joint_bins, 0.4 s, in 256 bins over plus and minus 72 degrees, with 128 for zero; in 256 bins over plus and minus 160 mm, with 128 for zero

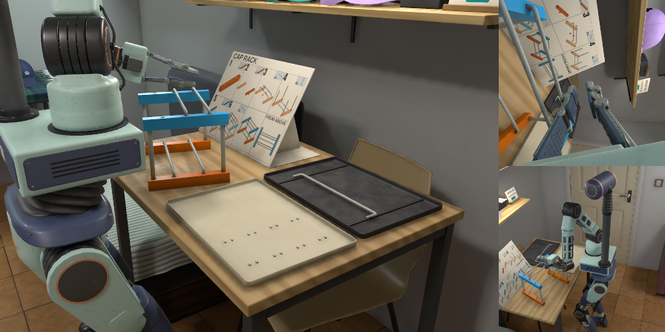R joints -65 34 11 133 -82 81 71, 367 232 263, 89 -36 -28, 29 -2 96, 19. Torso joints 396. Base. Camera -189 -873 498, 52 77 -37, 83 -56 0

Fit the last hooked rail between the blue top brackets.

158 108 119 128 118 88 92 36 128 128 128 128
